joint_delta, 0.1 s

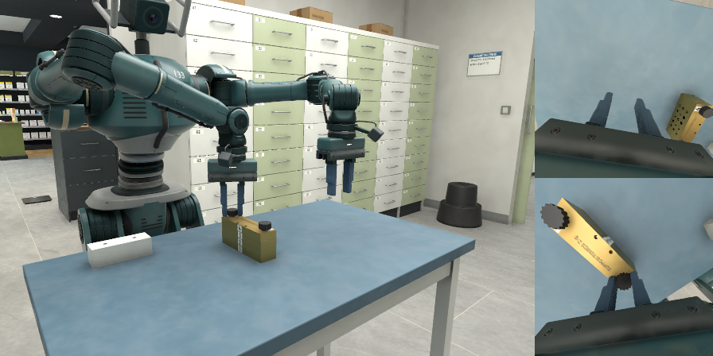R joints 99 -1 -111 96 -83 69 -56, 355 73 79, 0 -1 -100, -49 -87 1, 25. L joints 96 50 -101 91 -86 83 -144, 503 277 130, 0 0 -100, -7 -100 0, 40. Torso joints 428. Base. Camera 1056 -373 320, -77 61 -19, 62 79 0

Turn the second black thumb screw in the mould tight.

R507496494498509491778489 L500501500500500500500500 B500500500
